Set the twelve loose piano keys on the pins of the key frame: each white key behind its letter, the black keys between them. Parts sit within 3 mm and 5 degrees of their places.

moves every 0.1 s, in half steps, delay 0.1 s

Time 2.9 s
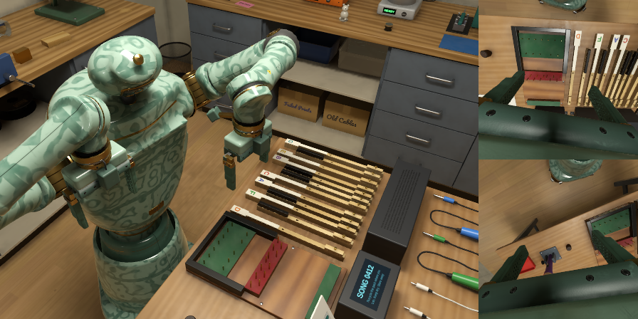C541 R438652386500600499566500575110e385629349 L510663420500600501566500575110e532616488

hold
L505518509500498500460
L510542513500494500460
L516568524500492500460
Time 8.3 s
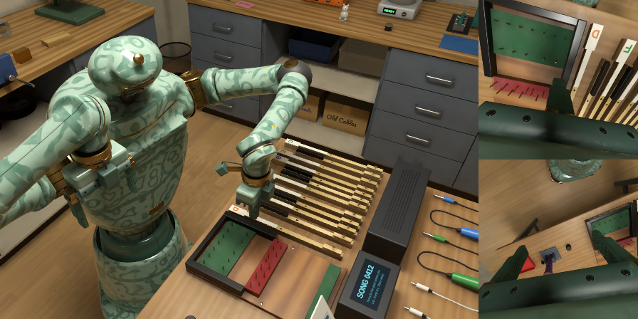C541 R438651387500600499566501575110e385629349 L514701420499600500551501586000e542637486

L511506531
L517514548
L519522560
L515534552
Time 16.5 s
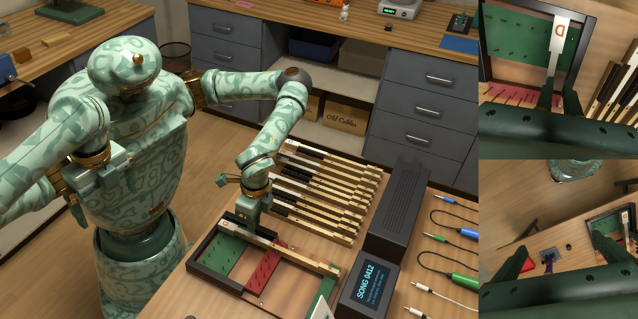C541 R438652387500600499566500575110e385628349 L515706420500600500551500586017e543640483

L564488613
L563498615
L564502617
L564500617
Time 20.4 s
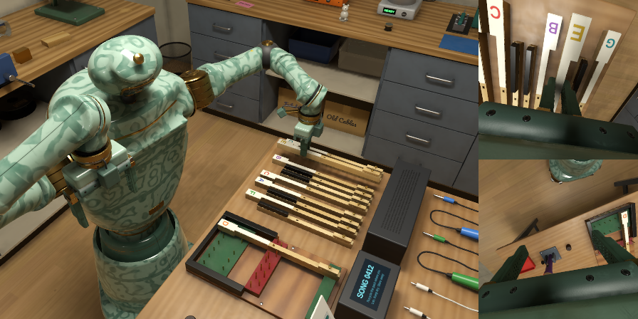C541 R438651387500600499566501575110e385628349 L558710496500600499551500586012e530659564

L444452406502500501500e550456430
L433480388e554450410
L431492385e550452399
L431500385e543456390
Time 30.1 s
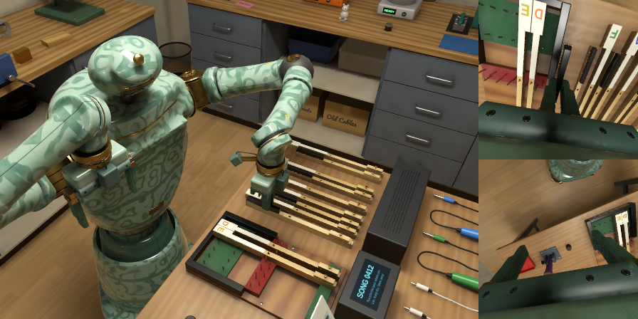C541 R438651387500600499566501575110e385628349 L521697422500600501551500586009e544636491

L467528443
L484532472
L495522491
hold
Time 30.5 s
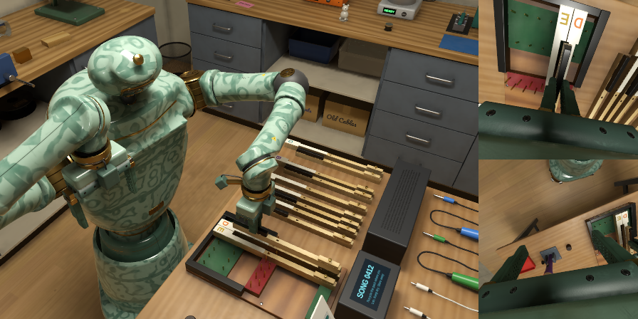C541 R438652387500600499566501575110e385628349 L514702410500600500551500586009e539639477

L500500500500500500500
hold
hold
hold
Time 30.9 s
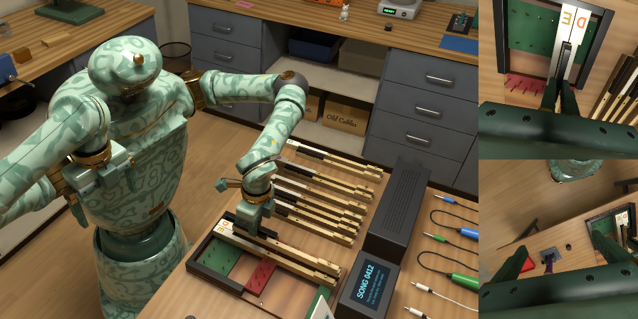C541 R438651387500600499566501575110e385629349 L514703409500600500551500586009e539640477

L502502501
L502506501
L502508501
L499510502
L499510502
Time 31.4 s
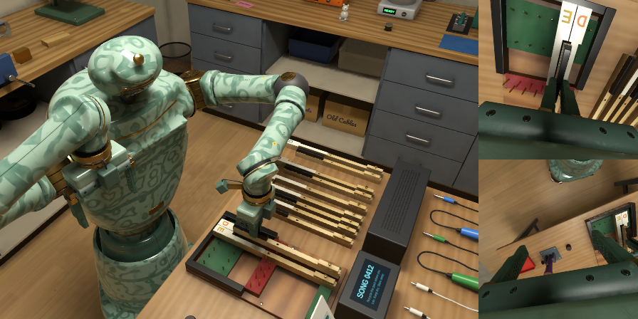C541 R438651387500600499566501575110e385629349 L514704409500600500551500586009e539640477

L500510500
L500510500
L499510502
L497510501
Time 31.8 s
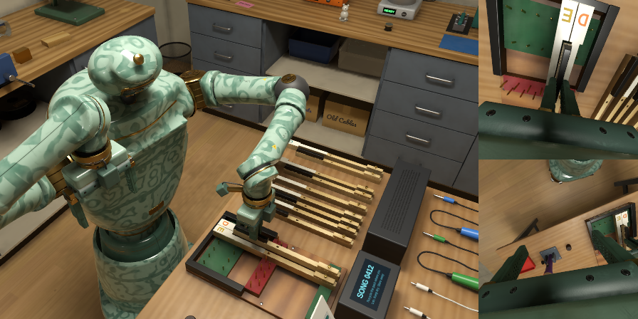C541 R438651387500600499566501575110e385629349 L514707409500600500551500586009e540642476

L499510502
L500510500
L500510500
L499510502
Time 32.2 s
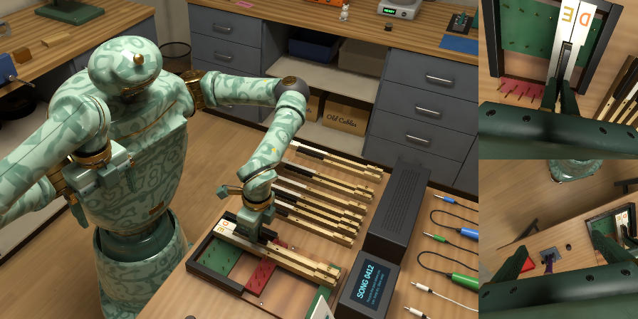C541 R438651387500600499566501575110e385629349 L514709409500600500551500586009e540643476

L499508502
L500508500
L500510500
hold
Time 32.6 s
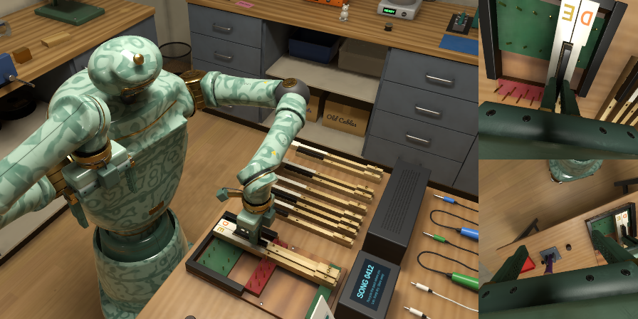C541 R438651387500600499566501575110e385629349 L514712409500600500551500586009e540645476

hold
hold
L497500501500500500510
L497500501500500500505
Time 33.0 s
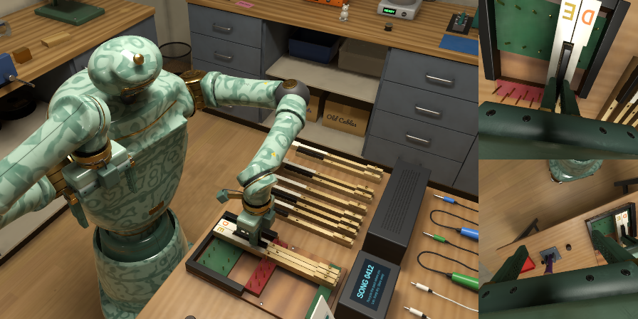C541 R438651387500600499566501575110e385629349 L514712409500600500551500586009e540645476

hold
hold
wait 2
L501476503
L504454510
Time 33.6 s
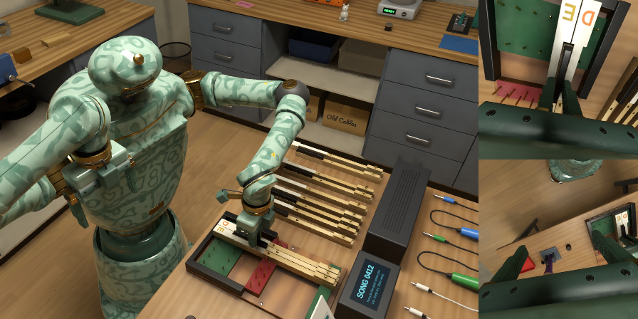C541 R438651387500600499566501575110e385629349 L514713409500600500551500586014e540645476

L519450543
L535460579500500500514
L546478599
L550494605
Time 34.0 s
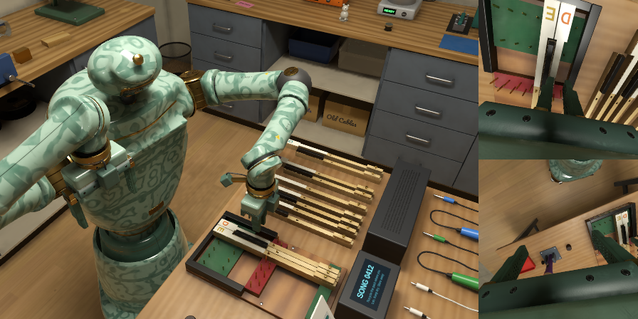C541 R438651387500600499566500575110e385629349 L518704417500600499551501586028e543640485

L549502607
L549502607
L549500607
L549502607
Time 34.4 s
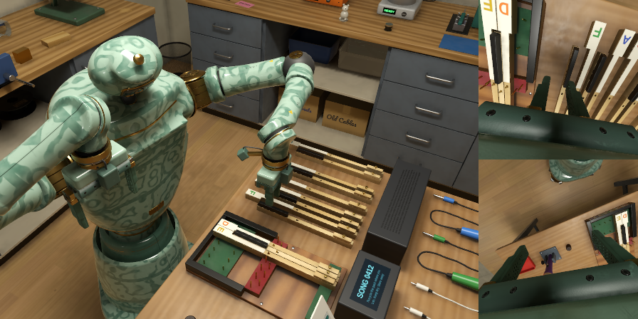C541 R438651387500600499566500575110e385629349 L529703439500600499551501586028e548641509

L549504607
L548506604
L546518594
L538532581
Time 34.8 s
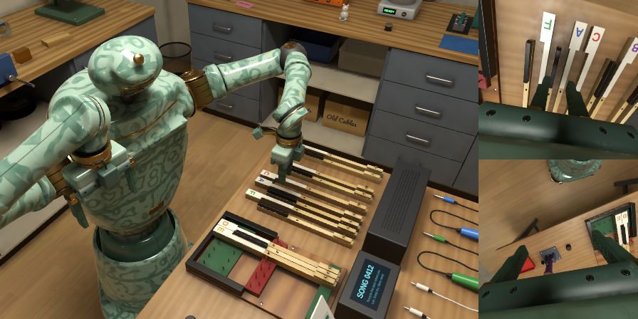C541 R438651387500600499566500575110e385629349 L539704461500600499551501586028e546646534

L524540551
L511536522
L502522505
hold
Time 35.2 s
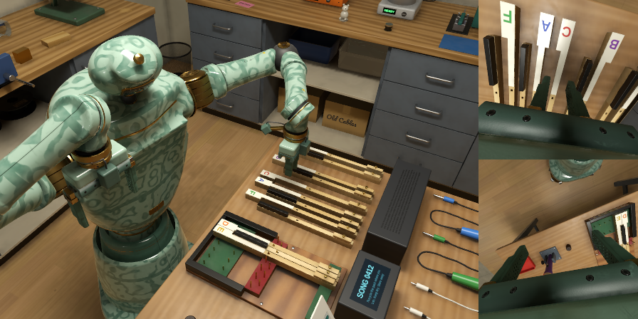C541 R438651387500600499566501575110e385629349 L544711473500600500551501586028e542653545

hold
hold
L498518499
L498536499
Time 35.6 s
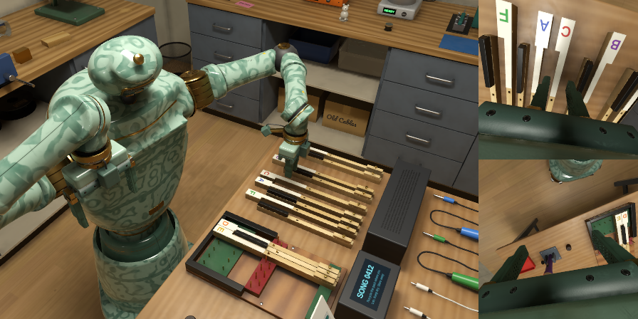C541 R438651387500600499566501575110e385629349 L545712473500600500551500586028e542653545

L500542500
L500540500
L497534501
L497524501
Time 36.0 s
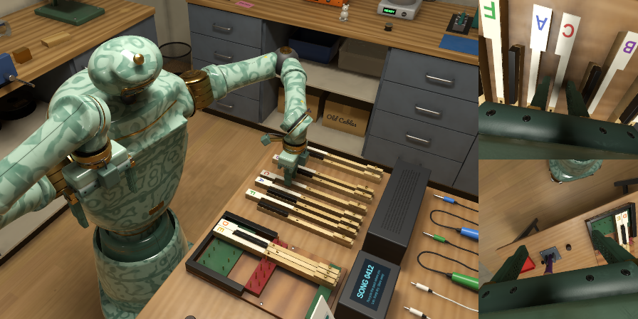C541 R438651387500600499566501575110e385629349 L544721473500600500551500586028e543656544

L500510500
L500502500
hold
L499500502500500500472
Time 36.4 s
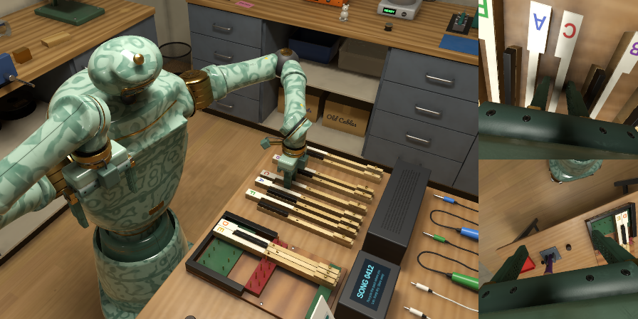C541 R438651387500600499566501575110e385629349 L544724473500600500551500586028e543657544

hold
hold
hold
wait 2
L500472500
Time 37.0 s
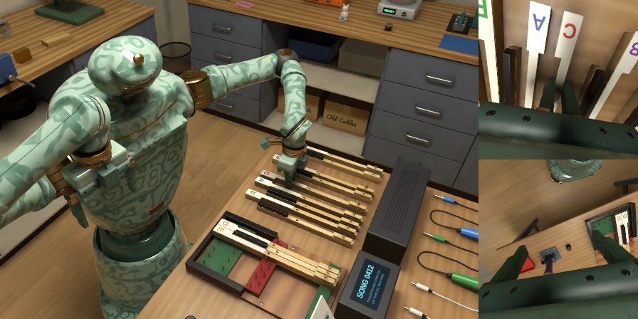C541 R438651387500600499566501575110e385629349 L544724473500600500551500586012e543657544

L498440499
L491406490
L481394473
L463416437
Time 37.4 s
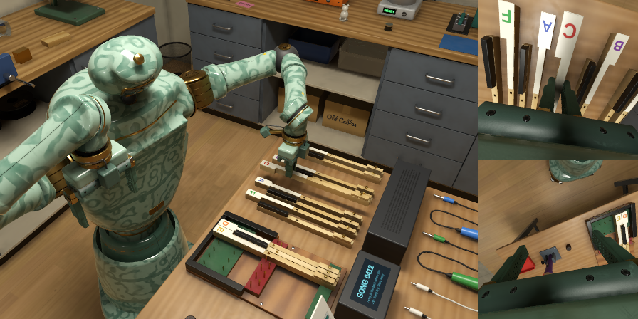C541 R438651387500600499566501575110e385629349 L543709471500600500551500586012e543653544

L446452404
L436480387
L433494384
L431500383498500499500
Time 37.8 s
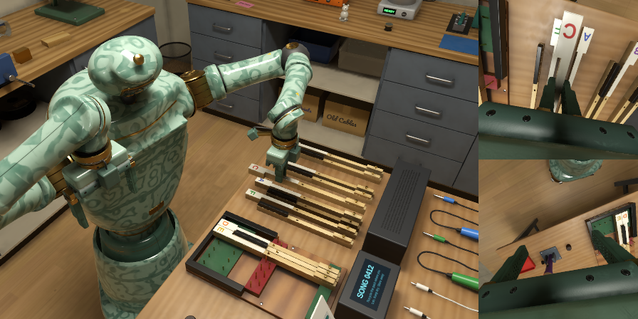C541 R438652387500600499566501575110e385628349 L532700451500600501551499586012e547643525

L433502384
L437508390
L444518404
L462528435
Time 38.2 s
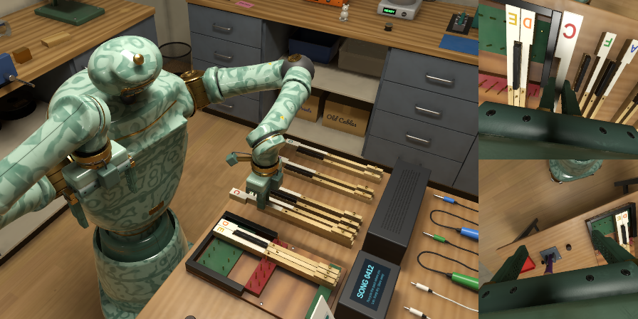C541 R438651387500600499566501575110e385628349 L519701428500600501551499586012e546638497

L481534468
L494524489
hold
hold
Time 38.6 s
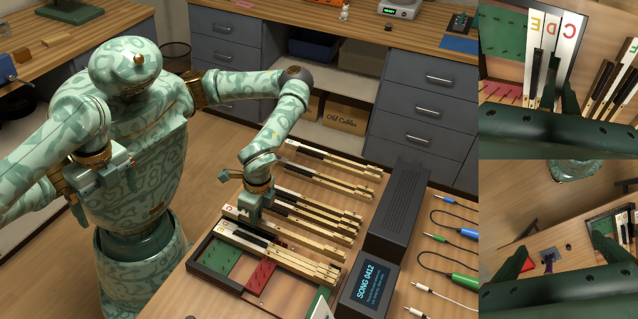C541 R438651387500600499566501575110e385629349 L515707421500600500551500586012e544641486

hold
L501500503
L501504503
L502506501
L500508500
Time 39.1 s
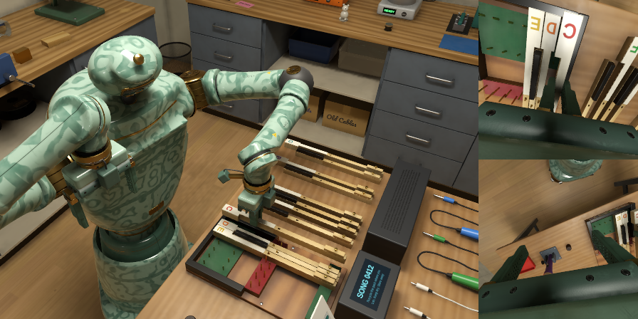C541 R438651387500600499566501575110e385629349 L515707421500600500551500586012e544641487

L500510500
L499510502
L499510502
L500510500
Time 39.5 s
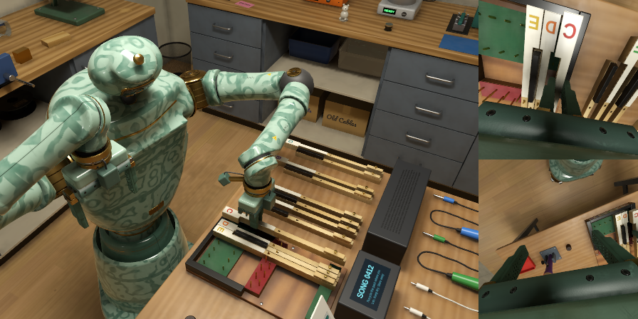C541 R438651387500600499566501575110e385629349 L515710421500600500551500586012e544643486

L500510500
L499510502
L499510502
L499510502
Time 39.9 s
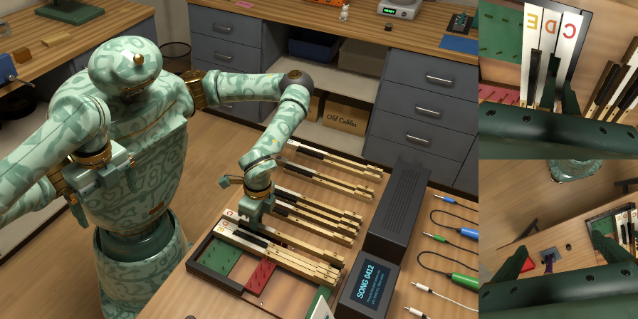C541 R438651387500600499566501575110e385629349 L515712421500600500551500586012e545644486

L500510500
L500510500
L499510502
L499510502
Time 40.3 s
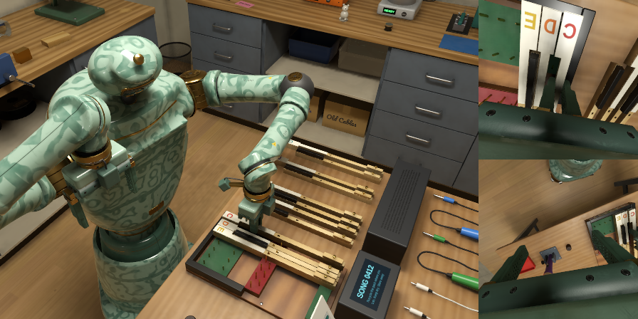C541 R438651387500600499566501575110e385629349 L515714421500600500551500586012e545646486

L499508502
L500506500
hold
hold
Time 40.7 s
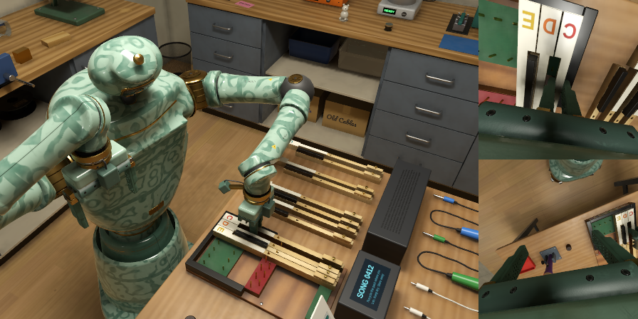C541 R438651387500600499566501575110e385629349 L515716421500600500551500586012e545647486

hold
L499500502500500500510
L499500502500500500505
hold
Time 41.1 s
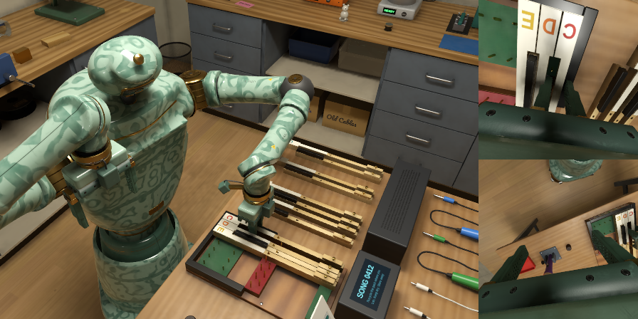C541 R438651387500600499566501575110e385629349 L515716421501600500551500586022e545647485

L500498500
hold
hold
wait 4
L499476502
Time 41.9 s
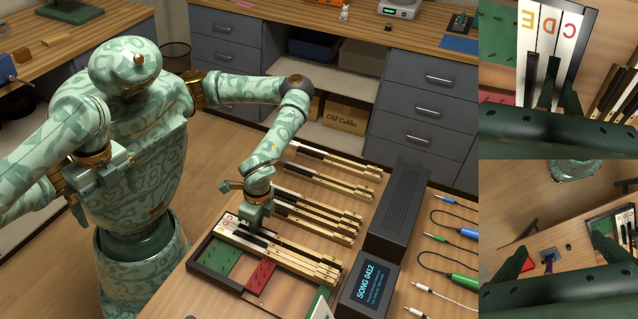C541 R438651387500600499566501575110e385629349 L515716421500600500551500586017e545647485

L503452508
L520438534
L539442564
L554464585
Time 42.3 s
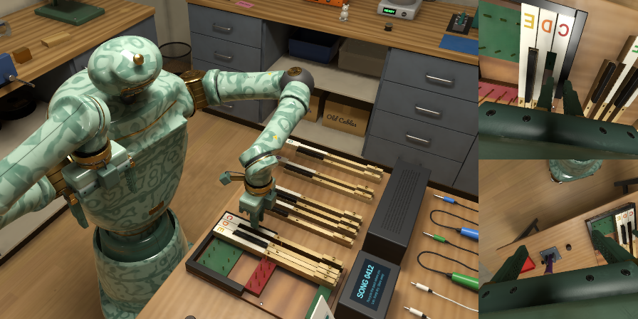C541 R438652387500600499566500575110e385629349 L517708424501600500551500586017e545642490

L563486595
L565498600502502501500
L565498600
L565500600
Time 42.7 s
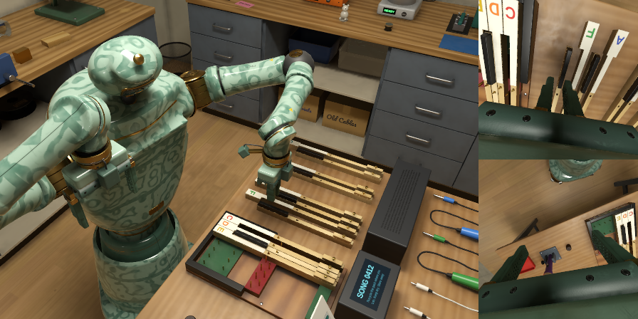C541 R438652387500600499566500575110e385629349 L530703442500600499552501586017e548642513

L565500600
L565500600
L563502599
L561508594
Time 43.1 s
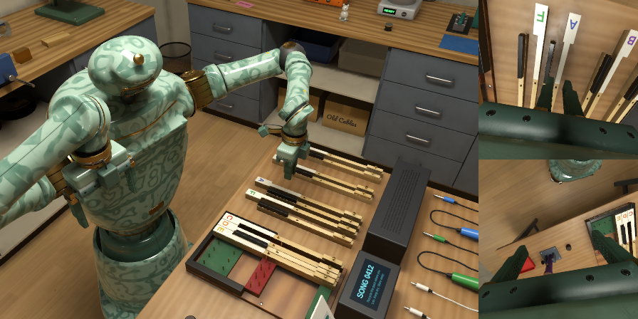C541 R438651387500600499566500575110e385629349 L543703463500600499552501585017e545647536

L555514583
L538522559
L521526533
L508518512
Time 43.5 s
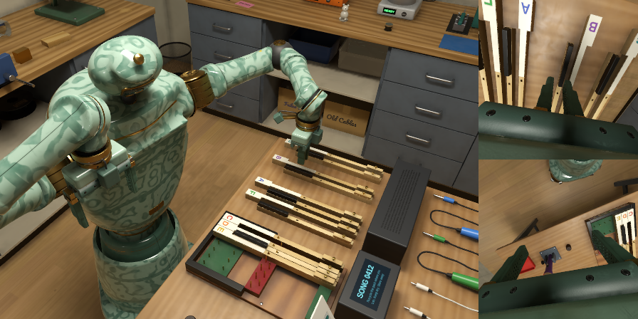C541 R438651387500600499566501575110e385629349 L554706480500600500552500585017e539653551

hold
L499500502
hold
L499502502
L500516500500498500500
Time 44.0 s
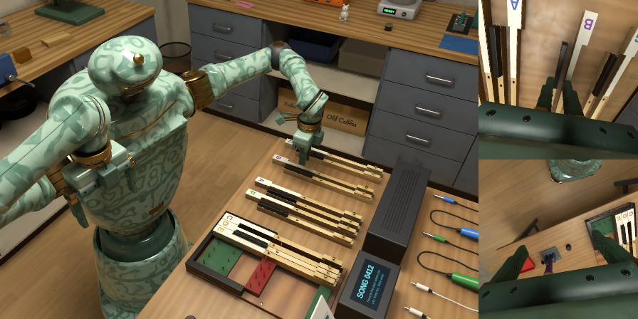C541 R438651387500600499566501575110e385629349 L555708482500600500552500585017e539654552

L498534499
L498542499500498500500
L500542500
L500532500498500499500
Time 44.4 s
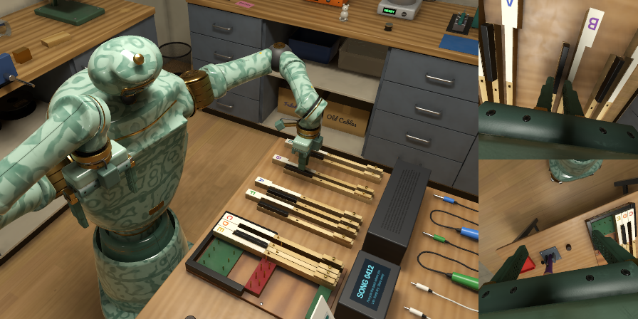C541 R438651387500600499566501575110e385629349 L555714482500600501551499586017e539656552

L500524500
hold
L499504502
hold
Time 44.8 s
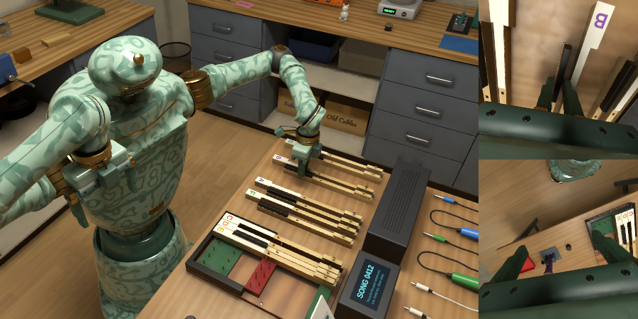C541 R438651387500600499566501575110e385629349 L555720482500600500551500586017e539658552

L497498501500500500483
hold
hold
hold
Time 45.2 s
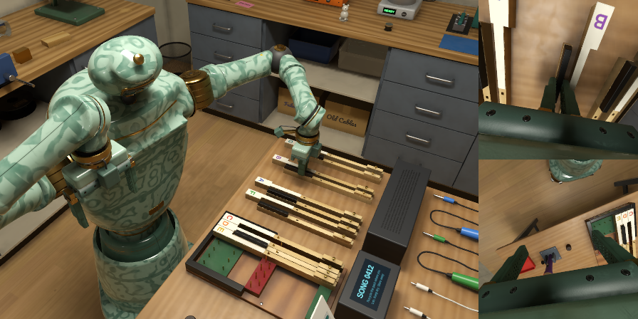C541 R438651387500600499566501575110e385629349 L555720482500600500551500586009e539658552

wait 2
L500474500
L500446500
L494416493
L488400482
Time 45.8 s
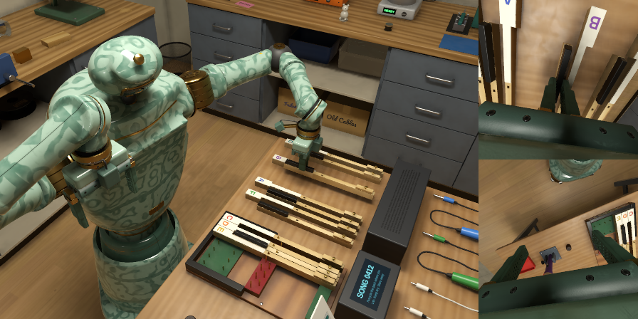C541 R438651387500600499566501575110e385629349 L555713482500600500551500586009e539656552

L471414454
L453444425e528450432
L444472404
L440490398
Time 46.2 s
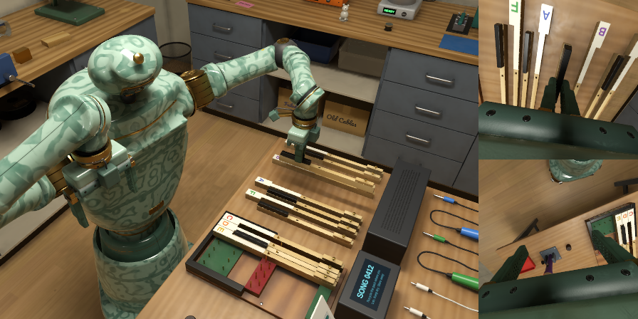C541 R438651387500600499566501575110e385628349 L548697470501600500551499586009e542648544

L439500397
L439500397
L439500395
L439500395
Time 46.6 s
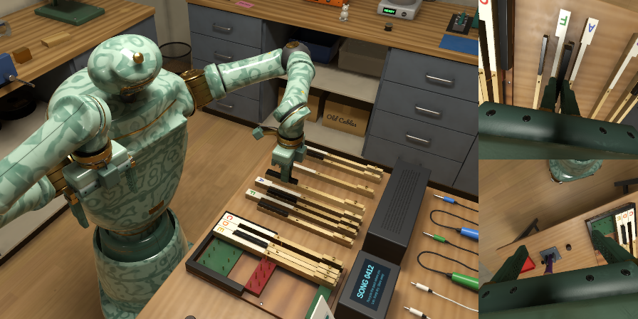C541 R438651387500600499566501575110e385628349 L536697448500600501551499586009e547641522

L439500395
L440502398
L444510404
L451518415
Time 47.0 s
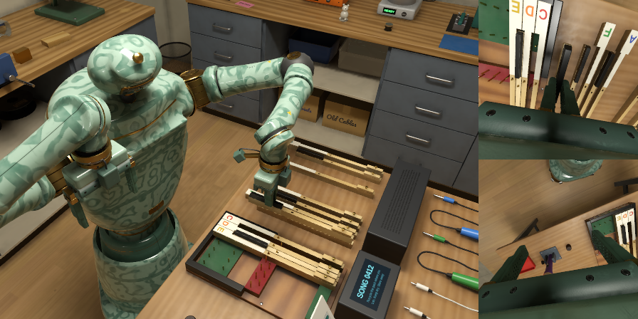C541 R438651387500600499566501575110e385628349 L523697426500600501551499586009e545637497

L467528443
L484532472
L495522491
hold
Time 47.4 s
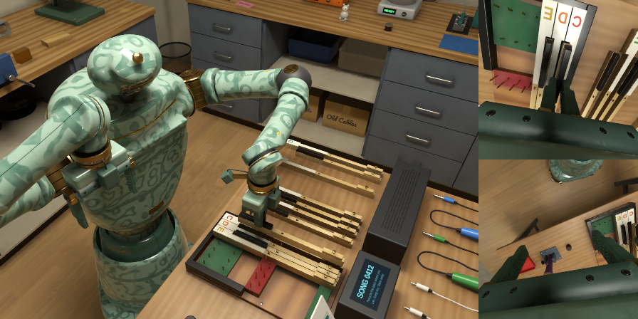C541 R438651387500600499566501575110e385628349 L518703416500600500551500586009e542639483

hold
hold
L502502501
L502506501500502500500
L502508501
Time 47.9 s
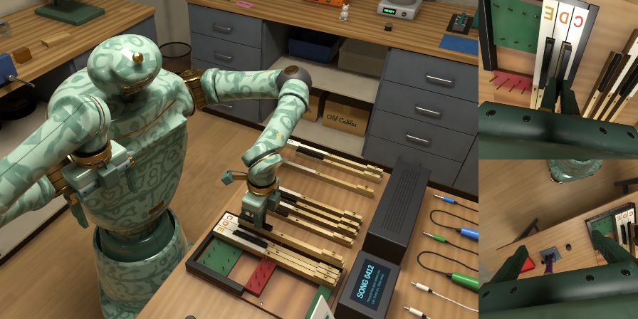C541 R438651387500600499566501575110e385628349 L518703416500600500551500586009e542640483

L500508500
L500510500
L500510500
L499510502
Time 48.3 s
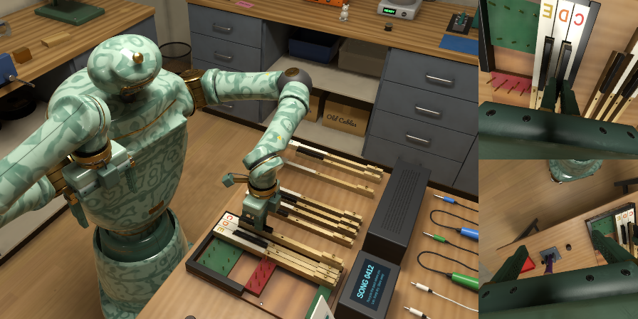C541 R438651387500600499566501575110e385628349 L518706415500600500552500586009e542641483

L499510502
L499512502
L499512502
L499512502
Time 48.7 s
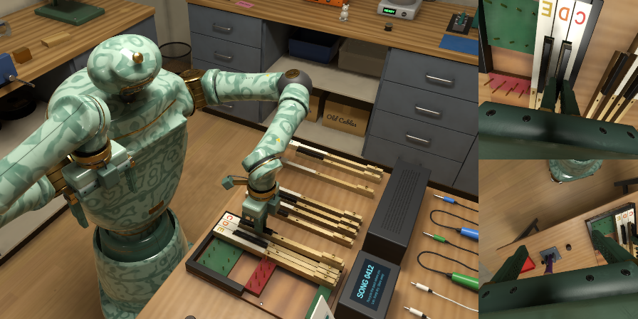C541 R438651387500600499566501575110e385628349 L518708415501600499552500586009e543642483

L500512500
L500512500
L500510500
L500510500
